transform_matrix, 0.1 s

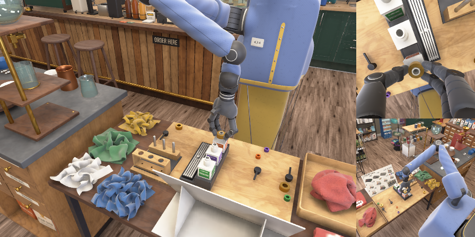R 631 -62 139, 1 -2 -100, -41 -91 2, 28, tips 0 -27 176, 15 24 178, -15 23 177. Base. Camera 1486 165 803, -74 -38 -56, -45 89 -1
matrix: 0.913 -0.407 0.010 0.631 -0.407 -0.913 -0.024 -0.062 0.019 0.018 -1.000 0.139; gripper: 0.028; thumb: 0.000 -0.027 0.176; index: 0.015 0.024 0.178; middle: -0.015 0.023 0.177
base: 0.000 0.000 0.000

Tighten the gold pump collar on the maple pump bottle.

matrix: 0.652 -0.758 -0.002 0.631 -0.758 -0.652 -0.024 -0.063 0.017 0.017 -1.000 0.138; gripper: 0.013; thumb: 0.000 -0.015 0.173; index: 0.015 0.017 0.176; middle: -0.015 0.017 0.175
